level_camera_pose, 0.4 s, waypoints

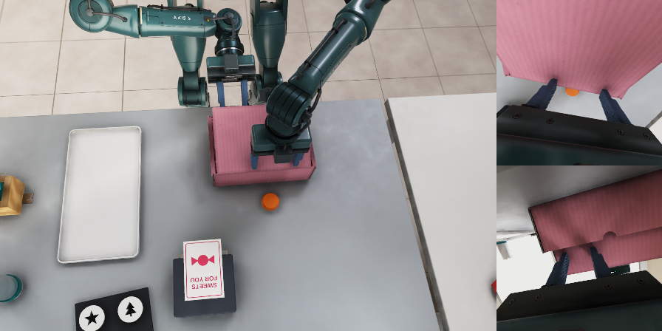R 6 757 458, 9 21 -97, 100 -1 9, 40. L 97 756 326, 1 100 -7, 100 0 10, 80. Base. Camera 1635, 5 92 39, 100 -5 0
R501689365509521403600499509040 L524689332501600493600500510080 B500500500

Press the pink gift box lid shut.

R501687368509524403599503510035 L524690332500600494600500510080
